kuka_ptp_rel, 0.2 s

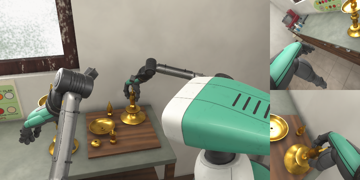R joints 136 91 -104 109 71 -77 41, 526 -464 921, -2 -1 -100, 93 -37 -2, 35, tips 15 22 124, 24 71 125, 7 73 125, -10 40 61, -21 40 55. L joints 120 35 -52 99 73 -115 53, 520 133 1138, 0 0 -100, -100 0 0, 96, tips 15 12 123, 21 -106 124, 4 -106 125, -13 -107 122, -28 -104 102. Torso joints 128. Base. Camera 144 514 1568, 31 -81 -50, -94 -35 -1

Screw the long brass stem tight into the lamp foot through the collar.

R: PTP_REL {A1 -1.54, A2 0.64, A3 1.56, A4 -6.72, A5 16.51, A6 5.31, A7 -31.51}
R: GRIP(36.1)
R: SET_index({index_x 0.0, index_y 0.9, index_z 0.0})
R: SET_ring({ring_x 0.1, ring_y -0.1, ring_z 1.9})
R: SET_little({little_x 0.1, little_y -1.0, little_z 1.3})
